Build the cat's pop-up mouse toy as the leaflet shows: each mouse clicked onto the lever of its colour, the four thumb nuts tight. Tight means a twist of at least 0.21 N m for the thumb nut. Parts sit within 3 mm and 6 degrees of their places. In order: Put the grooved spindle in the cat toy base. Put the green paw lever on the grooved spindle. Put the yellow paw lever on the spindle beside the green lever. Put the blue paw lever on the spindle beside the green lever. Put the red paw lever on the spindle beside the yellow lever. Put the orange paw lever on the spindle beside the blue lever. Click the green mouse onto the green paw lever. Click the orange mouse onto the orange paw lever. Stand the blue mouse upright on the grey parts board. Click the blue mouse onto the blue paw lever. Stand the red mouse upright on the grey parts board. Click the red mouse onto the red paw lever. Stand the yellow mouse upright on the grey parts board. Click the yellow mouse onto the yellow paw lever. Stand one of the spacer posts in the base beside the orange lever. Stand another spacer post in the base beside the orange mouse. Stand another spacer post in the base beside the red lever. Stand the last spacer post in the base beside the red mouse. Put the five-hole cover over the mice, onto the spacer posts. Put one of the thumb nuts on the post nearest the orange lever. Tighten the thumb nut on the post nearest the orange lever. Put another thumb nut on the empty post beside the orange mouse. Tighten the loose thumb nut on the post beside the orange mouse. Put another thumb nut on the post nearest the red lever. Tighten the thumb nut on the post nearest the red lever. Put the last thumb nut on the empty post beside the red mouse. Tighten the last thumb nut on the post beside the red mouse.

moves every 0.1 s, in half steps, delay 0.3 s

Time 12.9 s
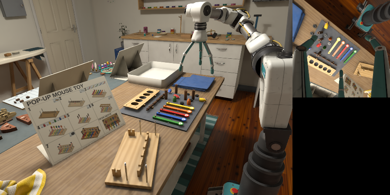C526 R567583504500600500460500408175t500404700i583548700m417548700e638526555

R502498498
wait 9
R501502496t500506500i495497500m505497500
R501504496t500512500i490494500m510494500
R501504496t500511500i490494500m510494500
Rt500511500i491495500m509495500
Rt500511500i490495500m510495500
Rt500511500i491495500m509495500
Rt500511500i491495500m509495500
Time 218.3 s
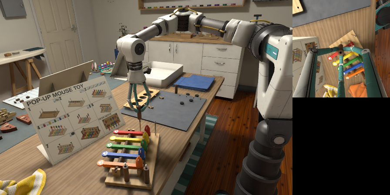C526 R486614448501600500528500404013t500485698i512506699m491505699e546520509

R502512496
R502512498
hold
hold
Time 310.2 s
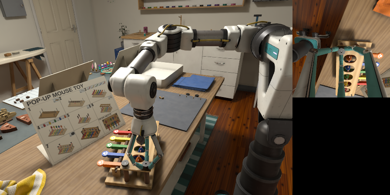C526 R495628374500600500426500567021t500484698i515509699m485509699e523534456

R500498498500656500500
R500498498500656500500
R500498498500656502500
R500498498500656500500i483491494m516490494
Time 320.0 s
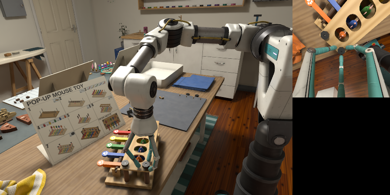C526 R494627374500600500597500523036t500475700i521512699m479512700e524529455

R502500498502344500500
R500498498500344500500
R502498498500344500500
R502498500500344500500
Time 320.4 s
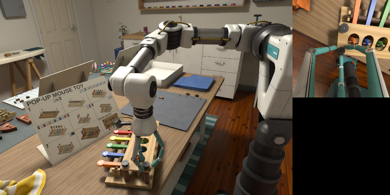C526 R494627374500600500544500590036t500475700i521512699m479512700e523531455

R502498498500344500500
R502498498500344500500
R502500498500344500500
R502500498500344500500
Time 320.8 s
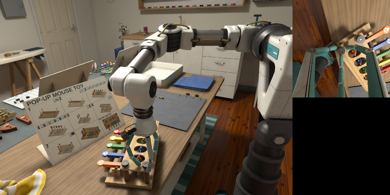C526 R494627375500600500458500591036t500475700i521512699m479512700e523534456

R500500498500344500500e500508502
R500500498502344502500
R500500498502344502500
R502500498502350500500t500504500i498499501m503498500
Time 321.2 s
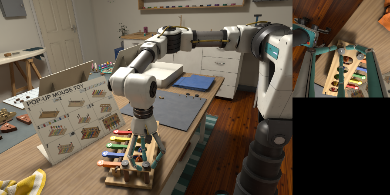C526 R494627374500600500403500524036t500475700i521512699m479512700e523536457

R502500498500392500500t500506500i493496501m505497500
R502500498500440500500t500506500i496498500
R502498498t500505500i495497500m505497500
Rt500504498i495497498m505497498
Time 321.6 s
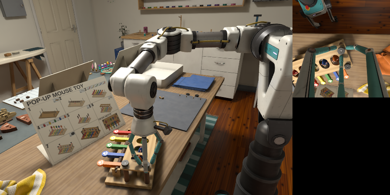C526 R494628375499600500420500440034t500477700i521512699m480512700e523537457

Rt500508497i489494496m509495496
Rt500509496i488493495m511494495
Rt500509497m511494496
Ri488493496m512493496
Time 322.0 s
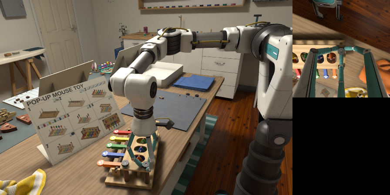C526 R494628375500600500438500421024t500482700i516510700m484509700e523537457

hold
Rt500509497
R500498498500526500500t500510497i487493495m513493495
R500498498500574500500
R502498498500618500500i486493495m513492495
R502496496500644500500i485493495e500490496
R502496496500652500500t500511497m513491495
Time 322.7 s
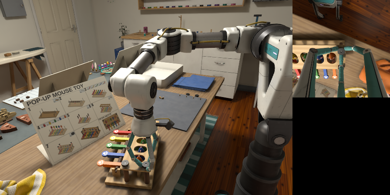C526 R494628374500600500436500423022t500483699i516509699m485509699e523537457

R500498498500654500500t500512496i483492494m515490494
R500498498500656500500
R500498498500656500500
R500498498500656500500
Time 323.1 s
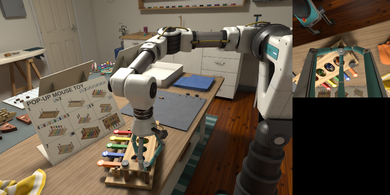C526 R494628374500600500401500485022t500483699i516508699m485509699e523536457

R500498498502656500500
R500498498502656500500e500488492
R500498498500656500500
R500496498500656502500
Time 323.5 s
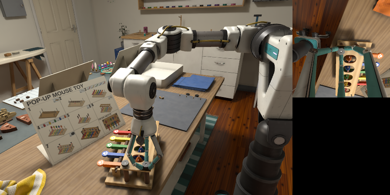C526 R494628374500600500426500567021t500483699i515508699m485509699e523535456

R500496498500658502500
R502498498500658500500
R502498498500656500500
R502498498500656500500e502482498
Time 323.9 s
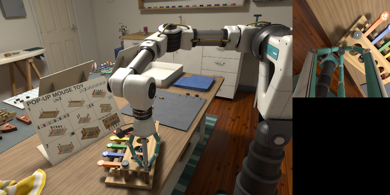C526 R494628374500600500505500600021t500483698i515508699m485509699e523533455

R502498498500656500500i483493494m516489494
R502498498500656500500
R502498498500656500500
R502498498500656500500
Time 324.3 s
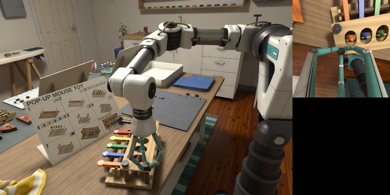C526 R494628375500600500581500558021t500484698i515508699m485509699e523531455

R502498498500656500500
R502498498500656500500
R502498498500656500500
R502498498500656500500
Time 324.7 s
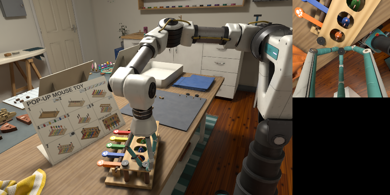C526 R494628375500600500596500474021t500484698i515509699m485509699e524528454

R502498498500658500500e504472488
R502498498500630500500t500506498i491496497m508495497
R500498498500582500500t500499500i500500501m501500500
Ri501500500m499500500
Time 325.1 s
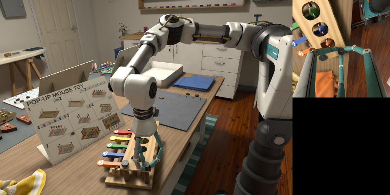C526 R494628375500600499540500408021t500483698i515509699m485509699e524524453

R500498498500514500500t500499500i501501500m498500500
R502498498502480500500t500498500i501501499m498500500
R502496498502434500500t500497500i501502500m498501500
R502496496502392500500t500497500i502502500m497502500
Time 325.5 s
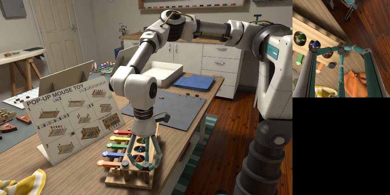C526 R494628375500600499484499401025t500482699i517509700m484510699e524521452

R502496498500368500500t500498500i503502500m497502500
R502496498500358500500t500498501
R502496498500356500500t500498501
R500496498502354500500m499500500
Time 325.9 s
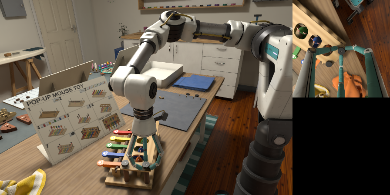C526 R494628375500600500512500401030t500479699i519511700m481511699e524522452

R500498498502356500500t500499500
R500498498502356500500
R502498498500356500500
R502498498500354500500
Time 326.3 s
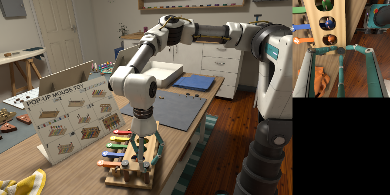C526 R494627374500600500581500441035t500476700i521512699m479512699e524526454

R502498498500354500500
R502498498500354500500
R502498498500356500500e500508504
R502498498500356500500
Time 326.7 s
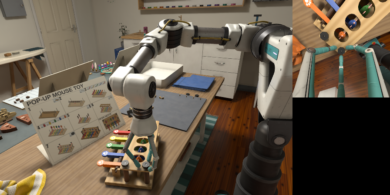C526 R494627375500600500598500519036t500476700i521512699m479512699e523529455

R502498498500356500500
R502498498500354500500
R500500498500354500500
R502500498500356500500
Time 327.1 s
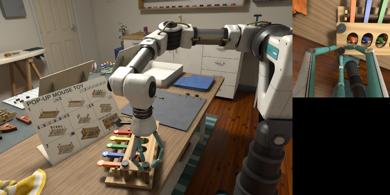C526 R494627375500600500552500585036t500476700i521512699m479512699e523531455

R502500498500356500500
R502498498500356500500
R502498498500354500500
R502498498500354500500
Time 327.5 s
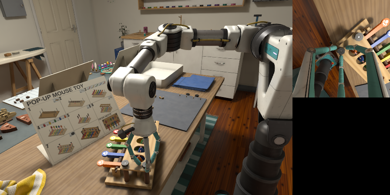C526 R494627374500600500473500596036t500476700i521512699m479512699e523533456

R502500498500356500500
R502500498500356500500
R502500498500356500500
R500500498500380500500t500505500i496497500m504498500e500502498
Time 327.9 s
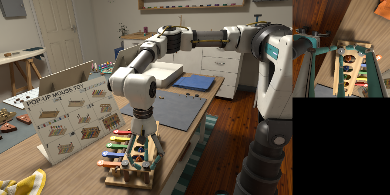C526 R494627374500600500411500545036t500476700i521512699m479512699e523535456

R500500498500422500500
Rt500505500i496498500m504498500
Rt500505500i496498500m504498500
Ri496498500m504498500
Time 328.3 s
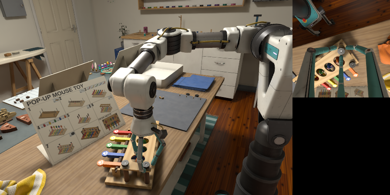C526 R494628374500600500405500468033t500477700i520512699m480511699e523537457

Rt500505498i494497498m506497498
Rt500510496i488493495m512493495
Rt500514495i483490493m516490493
R502498498i484490494
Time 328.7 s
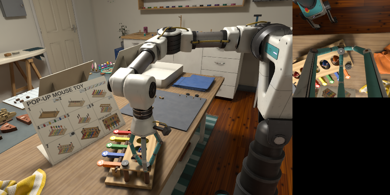C526 R494628374500600500412500453023t500482699i515509699m484509699e523536457

hold
R502498498502508500500t500515495i482489493m517489493
R502498498502546500500t500518493i479487490m520487491
R502498498500588500500m521486491
R502498498500622502500i478486490
R502496500500636502500i479486491
R502496500500640502500
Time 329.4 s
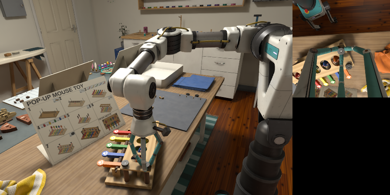C526 R494628374500600500406500465021t500483698i514509699m486509699e523536456

R502498498500642500500
R502498498500642500500
R502498498500644500500t500518494m520485491
R502498498500644502500e500486496
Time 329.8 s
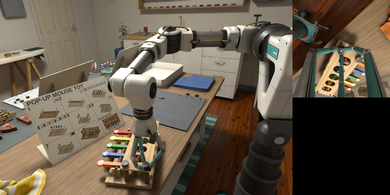C526 R494628375500600500404500529020t500483698i514508699m486509699e523535456

R502498498500644502500
R502498498500642502500
R502498498500642502500
R502498498500642502500m520484490
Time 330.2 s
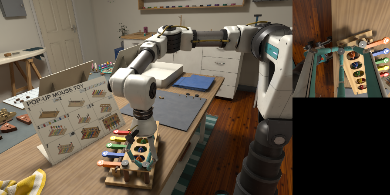C526 R494628375500600500456500590020t500483698i514508699m486509699e523534456

R502498498500640502500
R502496498500620500500
R502496498500600500500
R502496498500584500500
